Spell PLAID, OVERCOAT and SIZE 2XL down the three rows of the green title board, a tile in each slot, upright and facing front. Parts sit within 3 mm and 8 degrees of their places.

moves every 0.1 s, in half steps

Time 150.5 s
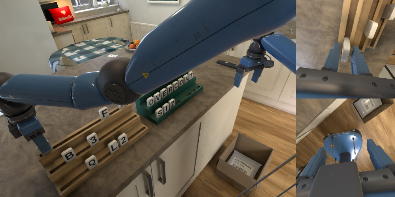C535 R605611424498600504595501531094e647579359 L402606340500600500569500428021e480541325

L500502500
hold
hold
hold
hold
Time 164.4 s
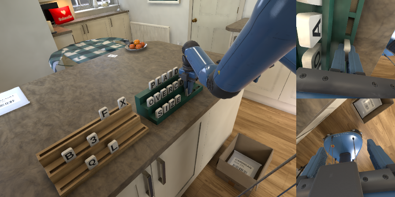C535 R605611424497600504595501531094e647579359 L540626438500600500569500428011e549567358

hold
hold
hold
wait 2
L500494500
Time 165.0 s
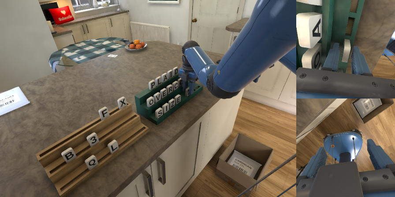C535 R605611424498600504595501531094e647579359 L540627438500600500569500428030e549567358

L499482498
L497464497
L490444495
L473432485
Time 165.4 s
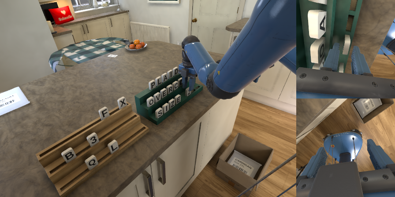C535 R605611424497600504595501531094e647579359 L539619437500600500569500428030e548567358

L443434471
L418448456501500502500
L401462446504500505500
L391472443507500508500
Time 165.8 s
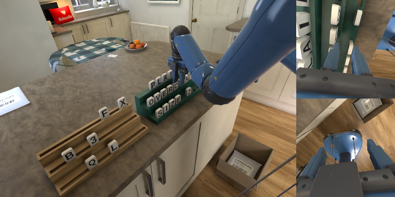C535 R605611425497600504595501531094e647579359 L523607429498600502569503428030e543569353

L389474443507500508500
L391474443507500508500
L391474443507500508500
L391474443507500508500
